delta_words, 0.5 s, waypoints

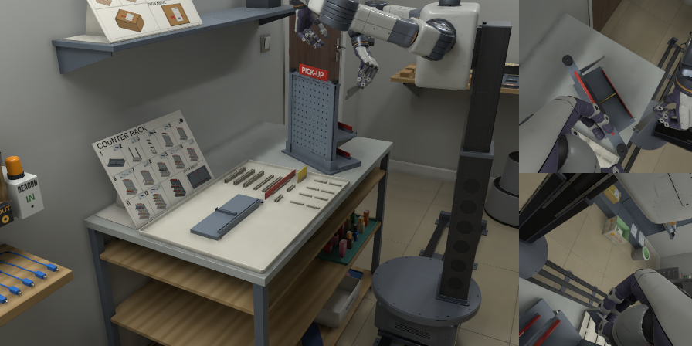R 386 468 1909, -37 92 -13, 67 16 -73, 0, tips 13 41 124, 23 52 125, 3 54 124, -10 43 56, -20 38 54. L 223 286 1854, 62 70 -37, 27 -63 -73, 39, tips 15 -19 124, 24 -74 125, 6 -73 125, -10 -40 66, -21 -39 59. Base. Camera 791, -1 40 92, 100 2 0

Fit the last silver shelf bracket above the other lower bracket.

R left 26 down 70 near 18 tipnear 10 cw 3 tipright 6t509536481i496482491m502485491r500500500l500501500 L left 1 near 1 tipaway 0 open 1t500500500i500500500m500500500r500500500l500500500 B500500500
